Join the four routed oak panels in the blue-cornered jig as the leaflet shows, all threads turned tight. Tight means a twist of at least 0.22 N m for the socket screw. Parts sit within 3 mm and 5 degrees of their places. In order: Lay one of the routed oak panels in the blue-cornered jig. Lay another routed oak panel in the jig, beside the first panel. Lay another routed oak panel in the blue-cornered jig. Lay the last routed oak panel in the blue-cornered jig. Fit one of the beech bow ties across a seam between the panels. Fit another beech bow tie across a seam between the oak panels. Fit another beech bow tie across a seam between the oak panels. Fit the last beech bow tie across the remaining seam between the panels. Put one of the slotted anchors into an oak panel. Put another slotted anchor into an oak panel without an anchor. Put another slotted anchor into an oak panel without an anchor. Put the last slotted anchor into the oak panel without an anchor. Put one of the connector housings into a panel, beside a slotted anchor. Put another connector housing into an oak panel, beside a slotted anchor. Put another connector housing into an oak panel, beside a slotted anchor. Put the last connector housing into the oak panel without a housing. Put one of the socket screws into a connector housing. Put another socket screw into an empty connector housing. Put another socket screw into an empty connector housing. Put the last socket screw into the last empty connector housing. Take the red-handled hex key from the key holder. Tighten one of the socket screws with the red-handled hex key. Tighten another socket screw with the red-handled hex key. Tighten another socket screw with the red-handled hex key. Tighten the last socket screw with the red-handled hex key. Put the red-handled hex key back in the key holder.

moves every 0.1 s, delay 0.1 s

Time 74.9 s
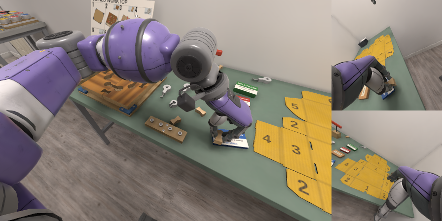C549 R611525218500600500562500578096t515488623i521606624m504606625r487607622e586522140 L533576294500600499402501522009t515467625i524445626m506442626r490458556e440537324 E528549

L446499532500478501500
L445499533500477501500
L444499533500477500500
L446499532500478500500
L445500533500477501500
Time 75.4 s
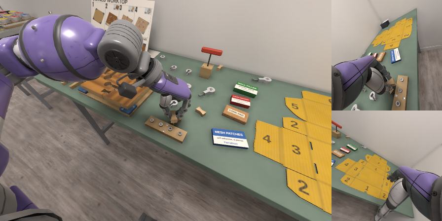C549 R611525218500600500562500578096t515488623i521606624m504606625r487607622e586522140 L503575312501600499402501479009t515467625i524445626m506442626r490458556e405534308 E528549

L445499533500477501500
L444499533500477501500
L445499532500477500500
L444499533500477500500e480493465
L446499533500477500500t502487496i498507497r500499500
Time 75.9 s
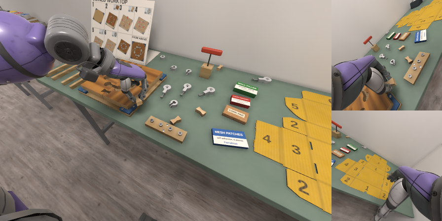C549 R611525218500600500562500578096t515488623i521606624m504606625r487607622e586522140 L473575330501600499420500439009t515467625i524445626m506442626r490458556e385528285 E528549

L446499532500477501500
L448500530500479501500
L454501527500481500500
L465504521500485500500
L479510512500491501500
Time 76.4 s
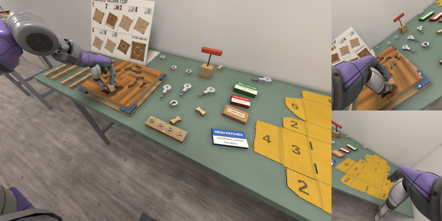C549 R611525218500600500562500578096t515488623i521606624m504606625r487607622e586522140 L445575347502600499451500413009t515467624i524444626m506443626r490457556e379525273 E528549

L491514505
L498510502501499500500
hold
hold
hold
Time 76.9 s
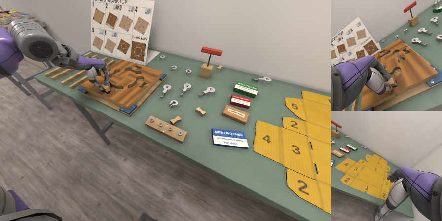C549 R611525218500600500562500578096t515488623i521606624m504606625r487607622e586522140 L439579350502600500458500409009t515467624i524444626m506443626r490457556e379525272 E528549

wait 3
L500502500500501501500
L500504500501502501500
L500506500
L499505500
L500505500
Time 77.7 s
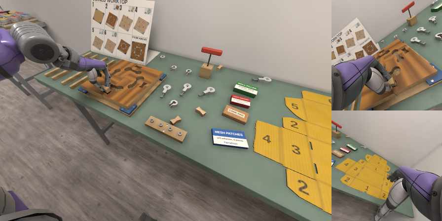C549 R611525218500600500562500578096t515488623i521606624m504606625r487607622e586522140 L439581350501600500457501410009t515467624i524444626m506443626r490457556e379525272 E528549

L500504500
L500503500
hold
hold
hold
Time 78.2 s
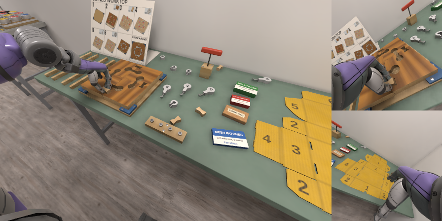C549 R611525218500600500562500578096t515488623i521606624m504606625r487607622e586522140 L439582350501600501457501410009t515467624i524444626m506443626r490457556e379525272 E528549

hold
L500499500t501494498i499503499m500503499
Lt499500500i500501500m500501500
L500499500t500501500i500499500m500499500
Lt500501500i500498500m500498500
Lt500501500i500497500m500497500
Lt500502500i500497500m500497500
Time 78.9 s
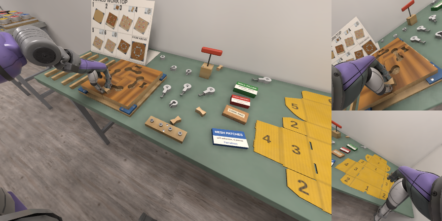C549 R611525218500600500562500578096t515488623i521606624m504606625r487607622e586522140 L439582350501600501457501410013t515469625i524442626m507441626r490457556e379525272 E528549

L500499500t500508500i500490500m500491500r500501504
L500497500t500511500i500486500m500488500r500502506e500504500
L500492500t500507500r500503507
L503486499500499500500r500501505
L512486494500495500500r500500504
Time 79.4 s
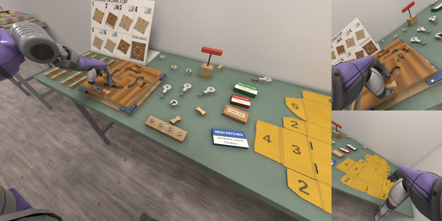C549 R611525218500600500562500578096t515488623i521606624m504606625r487607622e586522140 L439579350501600500457501410036t515479625i524428626m507428626r490460563e379526272 E528549

L524489489500490500500i500500499m500500499r500500502
L538495483499485500500
L548500480499481500500
L554502482500478501500
L557502484500476500500
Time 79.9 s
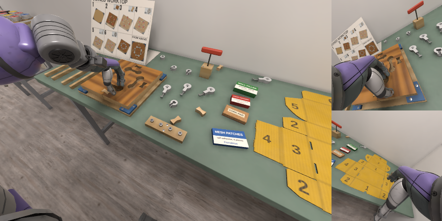C549 R611525218500600500562500578096t515488623i521606624m504606625r487607622e586522140 L458576342500600500481500402036t515479625i524428625m507428625r490460566e383527281 E528549

L556502481500476500500e556517568
L555502475500477500500r500500501e567515564
L550501472500479500500e573509553
L547503469499479500500e577493544
L547502471499479501500e580467535
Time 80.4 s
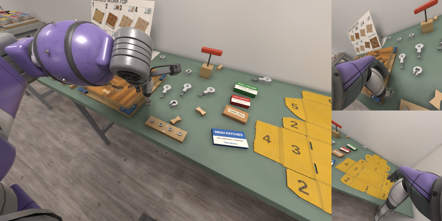C549 R611526218500600500562500578096t515488623i521606624m504606625r487607622e586522140 L487577329501600500523500403036t515479625i524428625m507428625r490460566e413536314 E528549

L547501474499479501500e582459523
L540506478500482500500e569469511
L532513483500486500500e555479504
L520517490499491500500e536488499
L509517496e516491499
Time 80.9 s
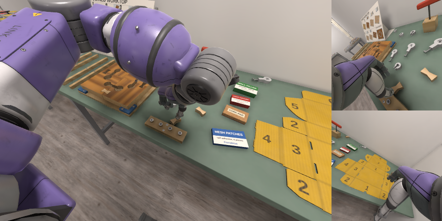C549 R611525218500600500562500578096t515488623i521606624m504606625r487607622e586522140 L507581317499600501553501415036t515479625i524428625m507428625r490460566e452520325 E528549

L502511499e506496499
L500504500500500499500e502498499
hold
hold
hold
L501506501t500495499i500503500m500503500
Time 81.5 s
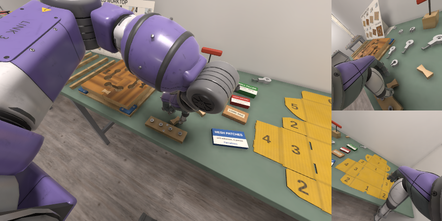C549 R611526218500600500562500578096t515488623i521606624m504606625r487607622e586522140 L508585317500600500554500416036t515479625i524428625m507428625r490460566e457518324 E528549

L502512501t500494499i500504500m500504500e504502500
L501514501t500495500m500504500e506497499
L501511501t500497500i500504500m500504500e506498499
L500507500t500497500i500504500m500504500e505500499
Lt500496500m500504500
